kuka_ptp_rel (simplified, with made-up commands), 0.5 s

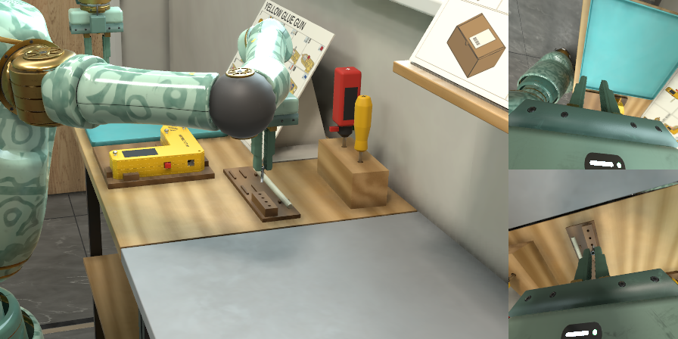R joints 112 64 -91 117 -123 112 -55, 480 -299 97, 0 0 -100, -95 32 0, 8. L joints 113 61 -78 124 -124 128 90, 442 258 161, 0 0 -100, 94 -33 0, 25. Torso joints 179. Base. Camera -347 -1388 616, 56 75 -36, 81 -59 2

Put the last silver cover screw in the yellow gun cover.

R: PTP_REL {A1 -1.71, A2 -20.20, A3 3.76, A4 -1.91, A5 -0.05, A6 1.63, A7 17.61}
R: GRIP(7.2)
L: PTP_REL {A1 0.04, A2 -0.04, A3 0.03, A4 0.08, A5 0.01, A6 0.06, A7 0.09}
